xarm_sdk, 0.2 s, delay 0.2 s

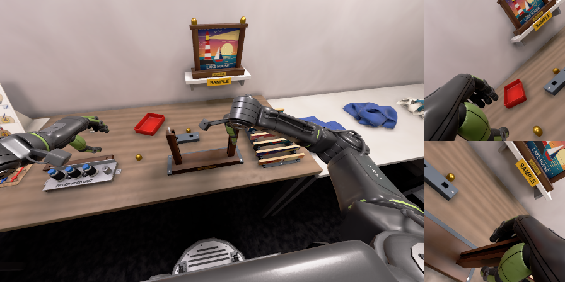R 472 -149 152, 1 -17 -99, 100 0 1, 43, tips 15 17 125, 21 76 126, 4 76 126, -12 75 122, -28 77 109. L 458 292 223, 41 -10 -91, -88 21 -42, 49, tips 14 -15 124, 20 -78 126, 4 -79 125, -12 -79 122, -28 -81 109. Base. Camera 100 -11 552, 66 -10 -74, -15 -99 0
right.set_servo_cartesian([471.6, -149.4, 152.0, 179.5, 9.9, 90.1])
right.set_gripper_position(385)
right.move_thumb(14.6, 17.5, 124.7)
right.move_index(21.2, 76.1, 125.7)
right.move_middle(4.0, 75.7, 125.6)
right.move_ring(-12.4, 74.7, 121.9)
right.move_little(-27.9, 76.7, 109.2)
left.set_servo_cartesian([457.8, 291.7, 222.9, -154.9, 0.0, -103.5])
left.set_gripper_position(430)
left.move_thumb(14.5, -14.9, 124.1)
left.move_index(20.5, -78.1, 125.6)
left.move_middle(3.8, -78.8, 124.9)
left.move_ring(-12.4, -78.9, 121.7)
left.move_little(-28.0, -81.3, 108.8)
base.move(0.0, 0.0, 0.0)

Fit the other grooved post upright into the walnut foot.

right.set_servo_cartesian([471.3, -150.2, 157.5, 179.5, 10.0, 90.2])
right.set_gripper_position(374)
right.move_thumb(15.0, 17.6, 124.8)
right.move_middle(4.0, 75.5, 125.6)
right.move_ring(-12.3, 74.6, 121.8)
right.move_little(-27.9, 78.4, 108.8)
left.set_servo_cartesian([457.9, 291.6, 222.8, -154.9, 0.0, -103.5])
left.set_gripper_position(431)
left.move_thumb(14.6, -14.7, 124.1)
left.move_index(20.5, -78.0, 125.6)
left.move_middle(3.9, -78.8, 124.9)
left.move_ring(-12.4, -78.6, 121.7)
left.move_little(-27.9, -81.3, 108.7)
